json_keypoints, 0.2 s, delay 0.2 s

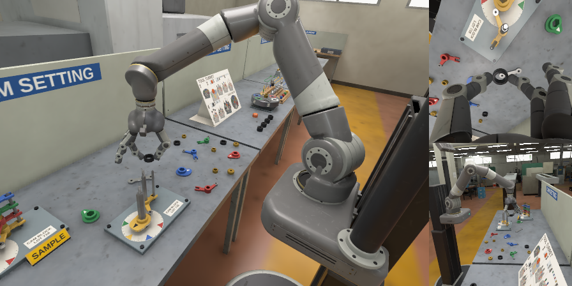R 590 158 1022, 1 0 -100, 77 64 1, 31, tips 0 -29 175, 30 94 177, 0 26 177, -30 94 176. Base. Camera 37 608 1482, 47 -73 -50, -81 -58 9
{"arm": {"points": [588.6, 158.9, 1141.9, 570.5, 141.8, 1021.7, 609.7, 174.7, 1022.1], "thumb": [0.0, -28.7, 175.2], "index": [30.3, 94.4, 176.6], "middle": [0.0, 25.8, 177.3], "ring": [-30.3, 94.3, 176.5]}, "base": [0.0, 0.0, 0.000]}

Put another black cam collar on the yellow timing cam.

{"arm": {"points": [529.7, 229.6, 1200.3, 516.1, 217.5, 1080.3, 544.2, 241.1, 1080.3], "thumb": [0.0, -22.3, 173.4], "index": [30.3, 94.3, 176.6], "middle": [0.0, 16.5, 174.6], "ring": [-30.3, 94.2, 176.5]}}
